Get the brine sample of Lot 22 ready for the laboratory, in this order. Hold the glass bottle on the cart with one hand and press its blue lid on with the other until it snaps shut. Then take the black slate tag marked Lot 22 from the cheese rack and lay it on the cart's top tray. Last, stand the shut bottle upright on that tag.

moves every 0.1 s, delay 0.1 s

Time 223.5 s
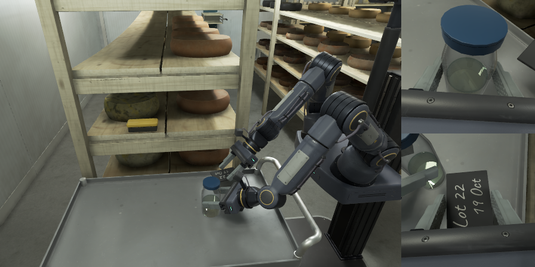C530 R517662451432570476466500594065e611568494 L503665425421542544549500587068e593576412

R483539495
R490528498
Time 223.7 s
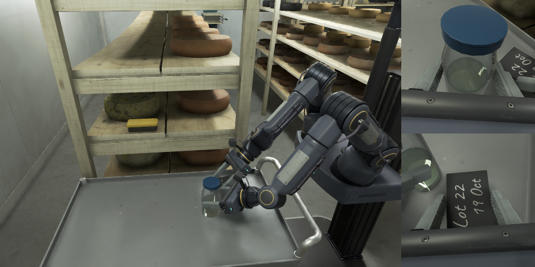C530 R512671449432569476466500594065e606576489 L503665425421542544549500587068e593576412

R495518500
R498512500
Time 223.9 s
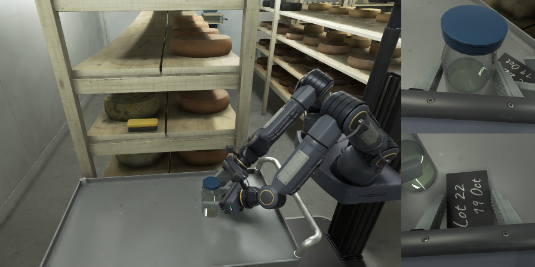C530 R510676449432569476466500594065e604582486 L503665425421542544549500587068e593576412

R500509501500500500515
hold
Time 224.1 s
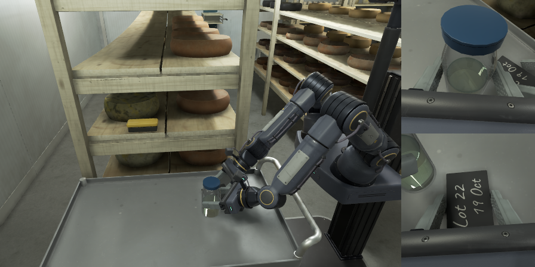C530 R510679449432569476466500594065e603584485 L503665425421542544549500587068e593576412

hold
hold
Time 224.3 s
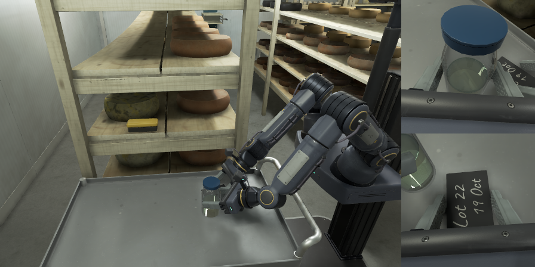C530 R510679449432569475466500594065e603585485 L503665425421542544549500587068e593576412

hold
hold
